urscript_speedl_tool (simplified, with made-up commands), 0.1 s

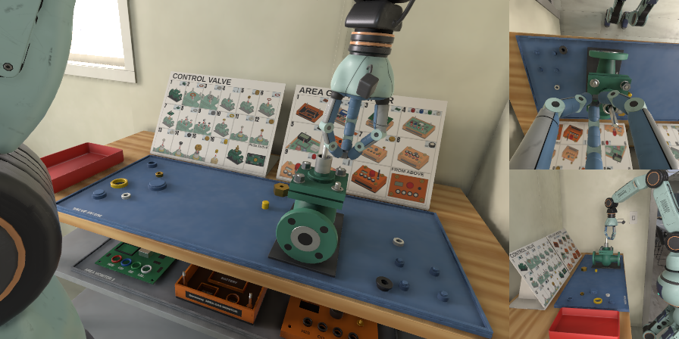R 167 156 453, -1 100 1, -70 -1 72, 11, tips 0 -12 146, 13 8 146, -12 7 146. Base. Camera 1238, 3 41 91, 100 -6 0

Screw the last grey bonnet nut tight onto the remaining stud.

speedl(in_tool([0.000, -0.001, 0.096, -0.02, -0.07, -0.13]), a=5)
rq_move(255)
set_thumb([0.000, 0.000, 0.000])
set_index([0.000, 0.000, 0.000])
set_middle([0.000, 0.000, 0.000])
set_base([0.000, 0.000, 0.00])
